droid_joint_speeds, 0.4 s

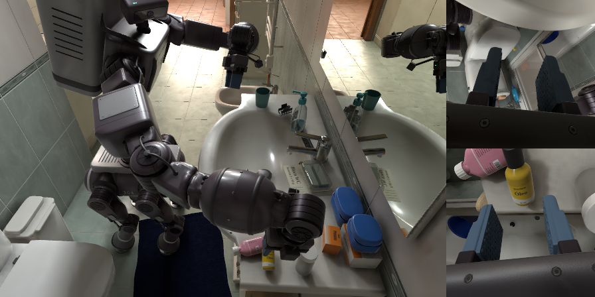R joints 56 77 -22 52 -98 106 -108, 624 -673 936, -17 16 -97, 98 5 -17, 45. L joints 89 32 -47 115 89 -87 -63, 501 -92 1052, -15 -47 -87, 38 -84 39, 39. Torso joints 160. Camera 517 -1034 1557, -4 75 -65, 100 5 -1

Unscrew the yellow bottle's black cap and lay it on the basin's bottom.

[-0.07, -0.02, 0.01, 0.03, 0.01, -0.06, 0.01, 0.52, 0.00, 0.00, 0.00, 0.00, 0.00, 0.00, 0.00, 0.59, 0.000]
